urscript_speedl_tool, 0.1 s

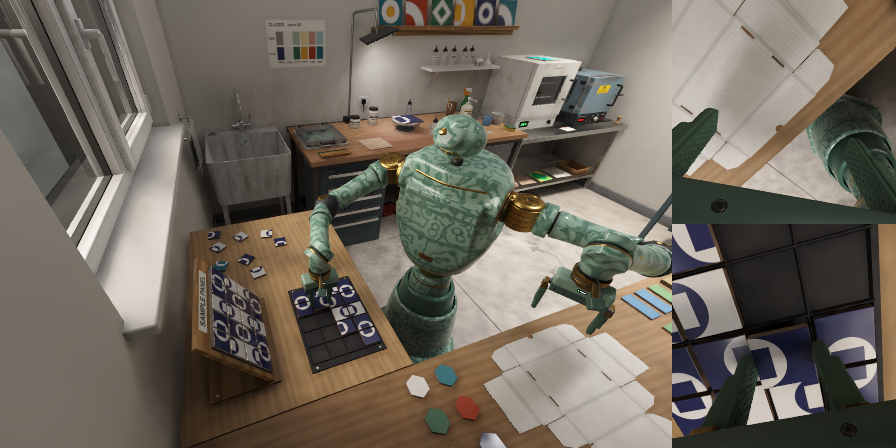R -37 809 669, 0 100 0, -94 0 -34, 49. L 579 618 474, 0 100 0, -77 0 64, 110. Base. Camera 847, 1 59 81, 100 -2 0

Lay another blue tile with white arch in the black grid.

speedl(in_tool([0.000, 0.004, 0.025, 0.00, 0.00, 0.00]), a=5) # right
rq_move(165) # right
speedl(in_tool([0.000, 0.000, 0.000, 0.00, 0.00, 0.00]), a=5) # left
rq_move(0) # left
set_base([0.000, 0.000, 0.00])
